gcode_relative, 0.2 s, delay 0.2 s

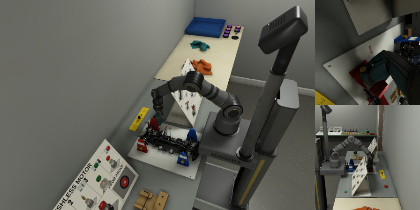R 493 61 48, 47 44 -77, -85 1 -52, 8, tips 13 24 104, 13 54 105, 6 36 62. Base. Camera 68 870 1066, 32 -66 -68, -92 -39 -6

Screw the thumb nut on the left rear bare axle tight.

G91 G1 X1.1 Y0.6 Z0.5 A0.2 B14.6 C0.1 S0.0
M100 (thumb) 0.1 1.8 -1.0
M100 (index) 0.2 -1.7 -1.1
M100 (middle) 0.1 0.1 -2.6
